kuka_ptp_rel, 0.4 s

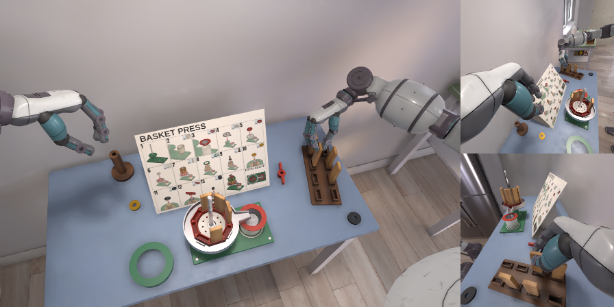R joints 81 63 -60 82 124 -82 -40, 642 -368 138, -50 27 -82, 47 88 1, 5, tips 22 45 153, 30 70 154, 6 71 154. L joints 127 58 -84 81 131 -80 -28, 737 294 463, -26 -24 -94, -50 86 -8, 16, tips 22 -40 153, 30 -76 155, 6 -76 154. Torso joints 442. Base. Camera 248 231 1018, 48 -28 -83, -48 -88 3

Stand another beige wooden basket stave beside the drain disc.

R: PTP_REL {A1 2.99, A2 0.12, A3 -0.57, A4 6.23, A5 -0.63, A6 4.10, A7 9.14}
R: GRIP(0.0)
L: GRIP(16.7)
